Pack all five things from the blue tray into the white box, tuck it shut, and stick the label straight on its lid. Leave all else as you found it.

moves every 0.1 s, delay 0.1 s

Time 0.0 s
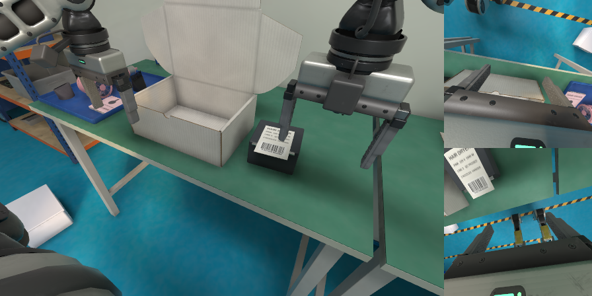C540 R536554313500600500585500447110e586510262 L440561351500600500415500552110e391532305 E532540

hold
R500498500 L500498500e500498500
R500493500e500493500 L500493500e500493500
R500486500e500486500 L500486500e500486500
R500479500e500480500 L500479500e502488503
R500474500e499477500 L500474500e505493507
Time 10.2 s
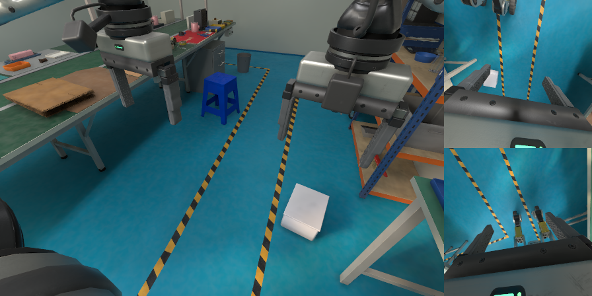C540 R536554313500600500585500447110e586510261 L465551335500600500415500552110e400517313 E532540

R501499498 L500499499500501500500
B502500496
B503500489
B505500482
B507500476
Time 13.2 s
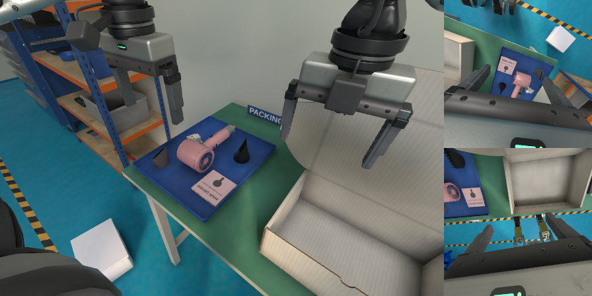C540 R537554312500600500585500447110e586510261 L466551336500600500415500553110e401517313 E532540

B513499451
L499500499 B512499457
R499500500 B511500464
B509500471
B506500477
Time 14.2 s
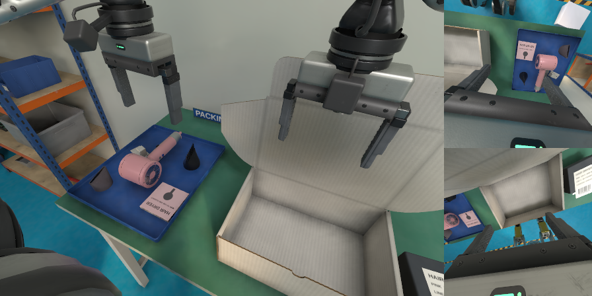C540 R536554313500600500585500447110e586510261 L466551335500600500415500553110e400517313 E532540

L500500500
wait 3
E496503
E477516
E451535
E430549
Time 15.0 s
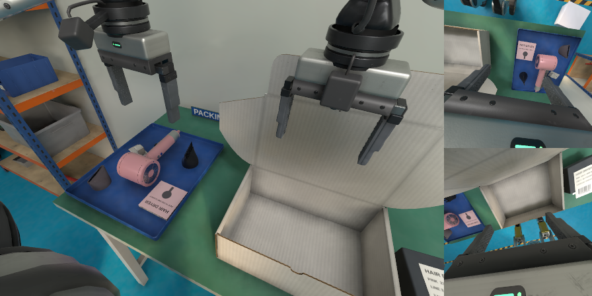C542 R532553315500600500588500452110e584509266 L461550334500600500413500548110e396517309 E529542

E429550
E450536
hold
hold
hold
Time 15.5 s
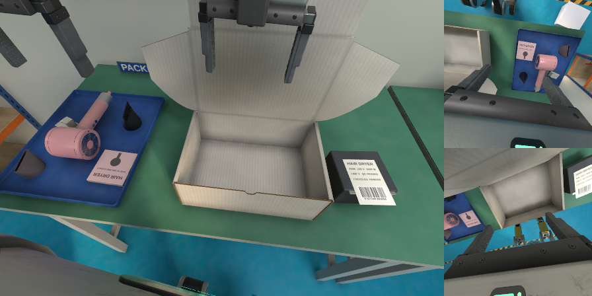C553 R507549323500600500598500478110e571505292 L433547322500600500402500522110e378513279 E512554

hold
hold
hold
R507500496 L499505500500496500500
R516501491 L498511501500490500500
R528502484 L496519501500483500500
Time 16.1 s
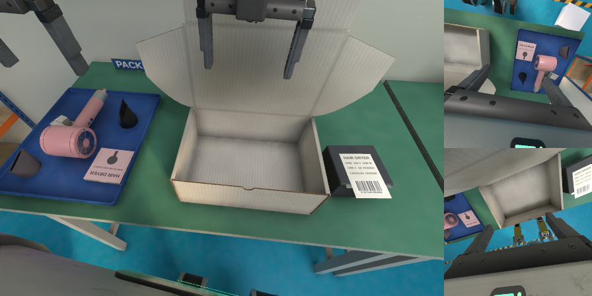C554 R510550322500600500598500479110e574505291 L432549322500600500401500514110e378514278 E512554

R538502478 L494526502500477500500
R543502475 L493534502500471500500
R545502474 L492539503500466500500
R546503474 L492541503500465500500
R546503474e542505467 L492540503500464500500
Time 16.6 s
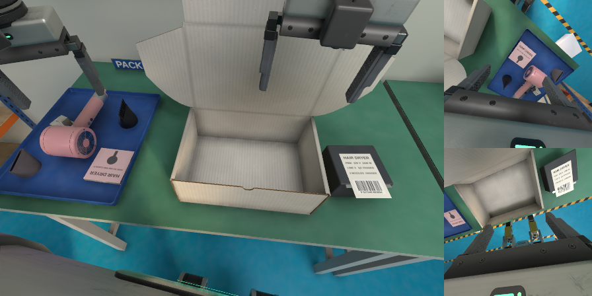C554 R533551308500600500598501479110e598509279 L428568323500600500409500459110e375522275 E512554

R547502474 L492540503500464500500
R547502474 L491541503500464500500
R546502474 L491541503500464500500
R546502474 L491539503500465500500
R547502473 L492535502501469500500
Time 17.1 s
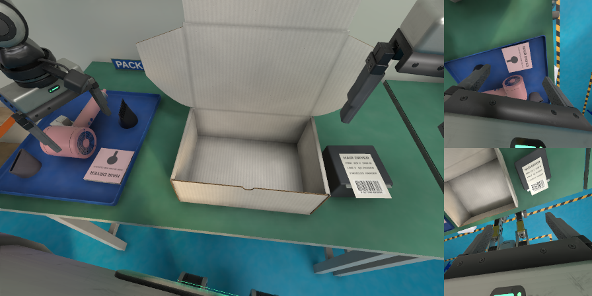C554 R558552294499600500598501479110e618514256 L423590325500600500455500410110e374527273 E512554

R547503473 L494529502501474500500
R546503474 L496521502500481500500
R545503474 L497514501500488500500
R544502475 L499506500500494500500
R541502477 L500501500
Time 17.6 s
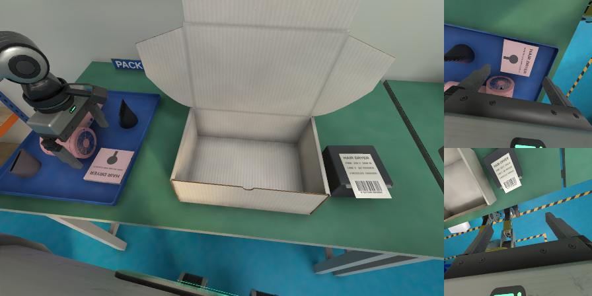C554 R584554279499600500598501479110e627523226 L421601325500600500486500401110e374528273 E512554

R531501483
R520501489
R510501495
R503500499
hold
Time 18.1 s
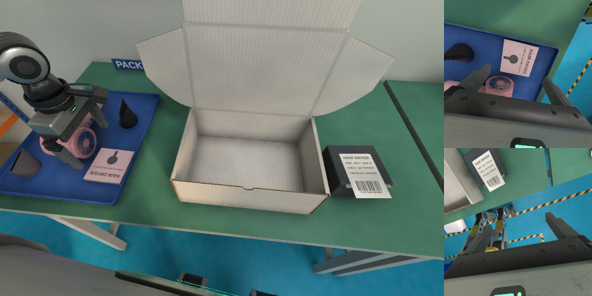C554 R594554274500600500598500479110e627526215 L421601325500600500486500401110e374528273 E512554

hold
hold
L500506500
L500514500
L500521500500500501500
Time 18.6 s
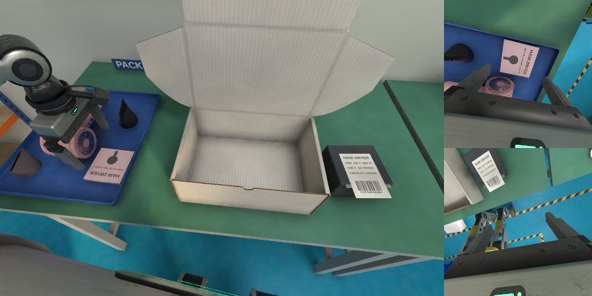C554 R593554274500600500598500479110e627526215 L421604325500600500486500401110e374528274 E512554

Re500500499 L500526500e503505508
L500529500e504506508
L500529500e505505509
L500525500e505504508
L500521499
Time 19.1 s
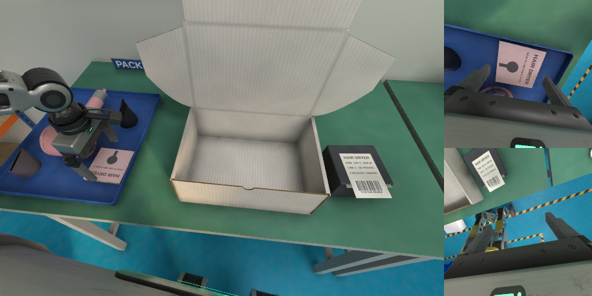C554 R593554274500600500598500479110e627526215 L421618325499600500486500401110e377530279 E512554

L500517500
L500513500
L500507500
hold
hold
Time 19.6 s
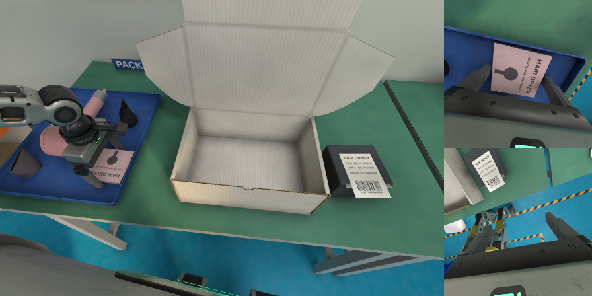C554 R593554274500600500598500479110e627526215 L421624325500600500486500401110e378531282 E512554

L500499500500500500497
hold
L500500500500500500497
L500500500500500500497
L500500500500500500497
L500500500500500500497
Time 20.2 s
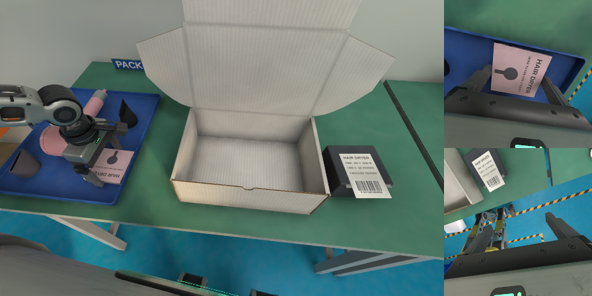C554 R593554274500600500598500479110e627526215 L421624325500600500486500401103e378531282 E512554

L500500500500500500497
L500500500500500500497
L500500500500500500497
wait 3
L500492501
L501483500
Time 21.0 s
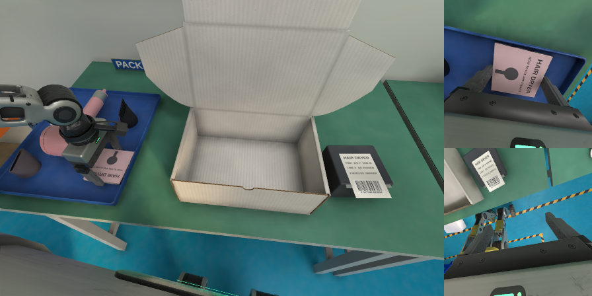C554 R593554274500600500598500479110e627526215 L421623325500600500486500401100e378531281 E512554

L505474499500501500500
L510468498500502500500
L522466497500509500500
L533466496500515500500
L542468494500518500500
